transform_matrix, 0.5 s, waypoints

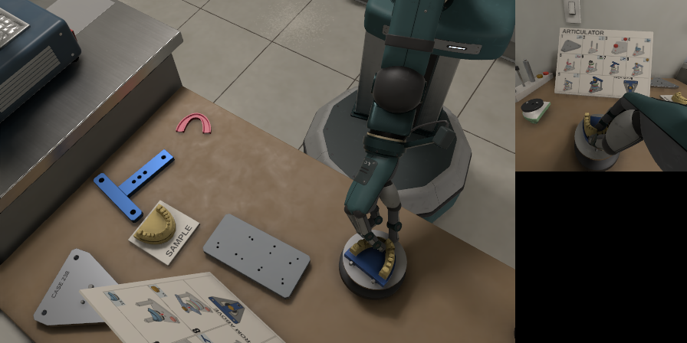R 658 82 80, 33 51 -80, 82 -58 -3, 2, tips 16 35 124, 16 59 126, 7 44 66. Camera 987 71 797, -45 -27 -85, -39 92 -9
matrix: 0.474 0.816 0.332 0.658 0.639 -0.578 0.507 0.082 0.606 -0.028 -0.795 0.080; gripper: 0.002; thumb: 0.016 0.035 0.124; index: 0.016 0.059 0.126; middle: 0.007 0.044 0.066

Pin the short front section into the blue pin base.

matrix: 0.475 0.815 0.333 0.658 0.640 -0.580 0.505 0.082 0.604 -0.027 -0.796 0.076; gripper: 0.000; thumb: 0.016 0.039 0.123; index: 0.017 0.055 0.125; middle: 0.006 0.044 0.066
